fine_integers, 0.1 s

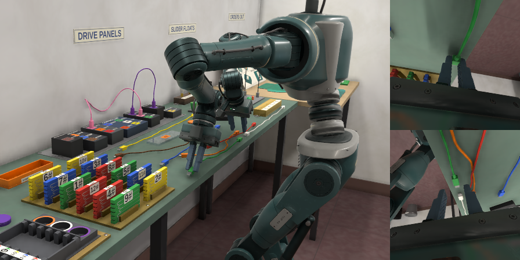R 247 -29 859, -1 -48 -88, 100 0 -1, 34. L 254 337 826, 0 49 -87, -100 1 1, 13. Base. Camera -245 1430 1282, 40 -88 -28, -90 -42 4
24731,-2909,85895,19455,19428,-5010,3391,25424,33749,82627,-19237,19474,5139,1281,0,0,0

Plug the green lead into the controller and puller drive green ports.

24734,-2835,85159,18281,18257,-6606,3392,25494,33848,83042,-20512,20809,3145,0,-10,-6,-2
